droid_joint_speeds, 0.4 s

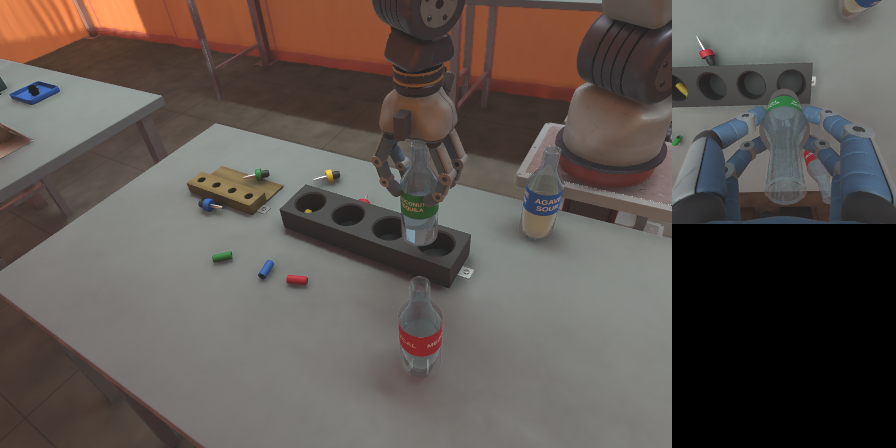R joints 30 9 125 0 45 -120, 648 -203 180, 1 0 -100, 1 100 0, 37, tips 19 -26 145, 18 28 146, -18 25 145, -18 -24 145. Torso joints 372. Base. Camera 1123 28 582, -58 -48 -66, -54 83 -13

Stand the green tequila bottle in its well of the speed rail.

[0.00, -0.07, 0.22, 0.00, -0.16, 0.00, 0.82, 0.000, 0.000, 0.000, 0.000, 0.000, 0.000, 0.000, 0.000, 0.000, 0.000, 0.000, 0.000, 0.000, 0.000, 0.000, 0.000]
